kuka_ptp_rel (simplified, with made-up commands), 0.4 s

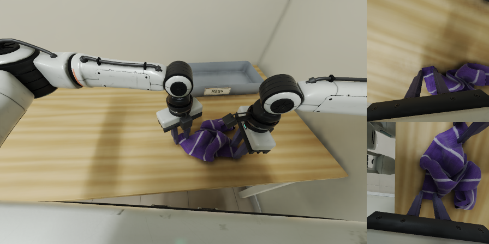R joints 94 49 -100 128 88 -83 -17, 345 -174 14, 0 0 -100, 100 9 0, 31. L joints 91 19 -96 106 90 -84 -61, 385 25 14, 0 0 -100, 54 -84 0, 34. Torso joints 275. Base. Head 3 53. Camera 144 4 436, 61 3 -80, 5 -100 0

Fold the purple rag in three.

R: PTP_REL {A1 0.00, A2 -0.01, A3 -0.03, A4 0.14, A5 -0.24, A6 0.03, A7 0.19}
R: GRIP(24.9)
L: PTP_REL {A1 -0.07, A2 -0.23, A3 0.00, A4 -0.42, A5 0.24, A6 -0.19, A7 -0.21}
L: GRIP(23.8)
